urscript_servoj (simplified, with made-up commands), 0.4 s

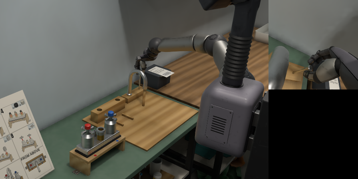R joints 108 60 48 63 -95 -42 44, 595 -478 119, 0 0 -100, 84 -54 0, 18, tips 12 25 104, 20 56 105, 5 55 105, -8 34 55. Torso joints 771. Base. Camera -210 1127 928, 41 -79 -45, -87 -49 7
servoj([1.8920, 1.0402, 0.8412, 1.0923, -1.6596, -0.7296, 0.7698])
rq_move(198)
set_thumb([0.012, 0.025, 0.104])
set_index([0.020, 0.056, 0.105])
set_middle([0.005, 0.055, 0.105])
set_ring([-0.008, 0.034, 0.055])
set_torso([0.771])
set_base([0.000, 0.000, 0.0000])

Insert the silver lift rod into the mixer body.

rq_move(234)
set_thumb([0.012, 0.031, 0.104])
set_index([0.020, 0.051, 0.105])
set_middle([0.005, 0.050, 0.105])
set_ring([-0.008, 0.034, 0.056])
